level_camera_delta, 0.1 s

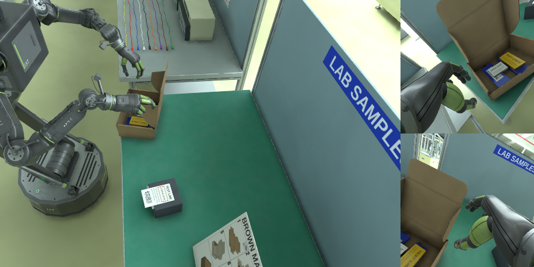R -155 882 845, 40 85 33, 90 -44 4, 83, tips 15 -2 124, 24 95 125, 6 96 125, -10 40 66, -21 39 60. L -246 975 1162, 6 97 -22, -96 12 24, 45, tips 15 -17 124, 23 -77 125, 6 -78 125, -10 -40 66, -22 -39 59. Base. Camera 1117, 7 77 64, 100 -10 0

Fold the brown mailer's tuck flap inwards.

R513470515478505480511t500494500i500506500m500506500r500500500l500500500 L481503473518503491499t501500501i500501501m500501500r500500500l500500500 B500500500
